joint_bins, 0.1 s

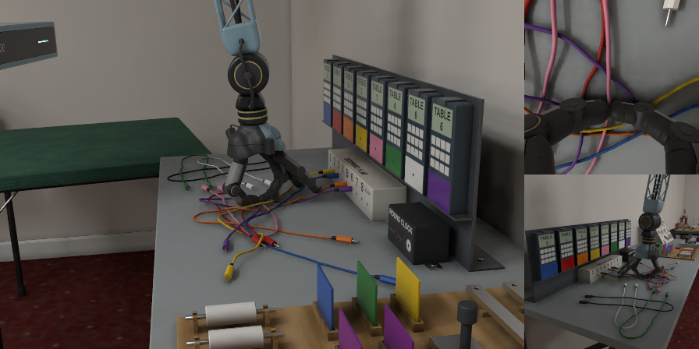R joints -2 57 2 113 2 8 -33, 640 40 3, 5 3 -100, 83 56 6, 0, tips 0 -15 157, 30 123 159, 0 7 160, -30 125 157. Torso joints 628. Base. Camera 704 -1193 411, -5 96 -27, 100 4 -3

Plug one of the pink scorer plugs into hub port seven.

128 128 128 128 128 128 128 0 128 128 128 128 126 129 128 128 128 128 128 128 128 128 128 128
